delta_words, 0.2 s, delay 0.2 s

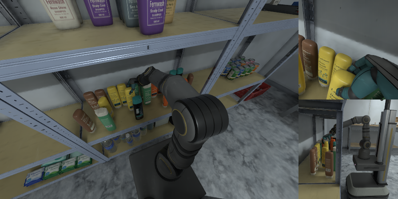R -126 433 456, -47 87 -19, -39 -1 92, 28, tips 12 17 104, 16 57 105, 3 58 105. Base. Camera 640, 0 75 66, 100 0 0

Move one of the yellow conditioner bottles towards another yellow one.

R left 34 down 16 near 2 cw 1 close 15t503531489i500480493m501489496 B500500500
